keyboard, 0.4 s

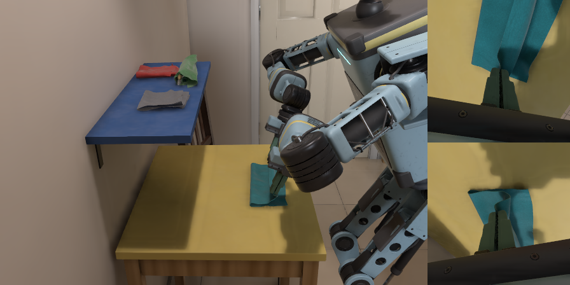R 168 660 1247, -39 90 -21, 92 37 -11, 2. L 149 661 1036, -38 92 7, 92 38 -4, 2. Base. Camera 715, -2 44 90, 100 5 0

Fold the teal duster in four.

R> d18 f23 s1 j2 L> d18 f23 s1 j3
